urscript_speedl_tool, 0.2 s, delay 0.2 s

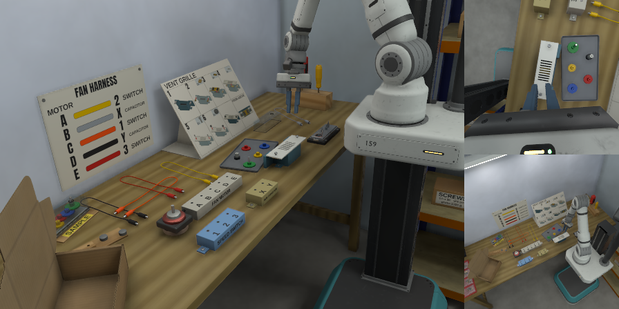R 176 480 1363, -9 96 -28, -95 0 32, 15. Base. Camera 650, -3 42 91, 100 6 0

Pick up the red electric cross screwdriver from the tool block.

speedl(in_tool([-0.002, -0.001, 0.000, 0.00, 0.00, 0.00]), a=5)
rq_move(221)
set_base([-0.117, -0.006, -0.11])
